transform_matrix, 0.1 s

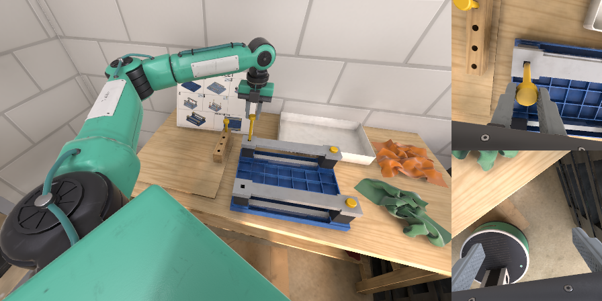R 549 -372 1045, 0 0 -100, 0 -100 0, 110. L 602 320 1040, 0 0 -100, 42 -91 0, 26. Base. Head 39 46. Camera 111 50 1420, 54 44 -72, 63 -78 0
right matrix: 1.000 0.000 0.000 0.549 0.000 -1.000 -0.001 -0.372 0.000 0.001 -1.000 1.045; gripper: 0.110
left matrix: 0.907 0.422 -0.004 0.602 0.422 -0.907 -0.002 0.320 -0.004 0.000 -1.000 1.040; gripper: 0.026
base: 0.000 0.000 0.000
head: 0.681 0.800

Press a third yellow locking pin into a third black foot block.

left matrix: 0.907 0.422 -0.002 0.602 0.422 -0.907 -0.003 0.320 -0.003 0.002 -1.000 1.024; gripper: 0.000
